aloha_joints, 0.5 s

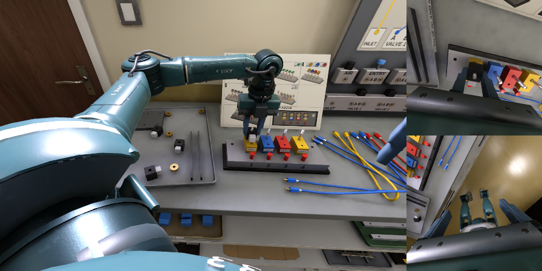R joints 126 25 -89 103 -55 98 -99, 349 -51 1206, 0 0 -100, 0 -100 0, 110. L joints 92 48 -88 89 -89 93 -96, 510 266 1007, 0 0 -100, 68 -74 0, 31. Torso joints 416. Base. Head 46 40. Camera 89 61 1354, 54 55 -64, 72 -70 0
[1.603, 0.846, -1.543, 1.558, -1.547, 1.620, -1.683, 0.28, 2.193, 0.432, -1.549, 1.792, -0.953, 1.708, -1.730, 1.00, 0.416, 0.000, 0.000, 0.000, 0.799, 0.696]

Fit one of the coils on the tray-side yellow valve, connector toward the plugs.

[1.593, 0.846, -1.547, 1.558, -1.554, 1.609, -1.685, 0.42, 2.193, 0.432, -1.549, 1.792, -0.953, 1.708, -1.730, 1.00, 0.416, 0.000, 0.000, 0.000, 0.797, 0.696]
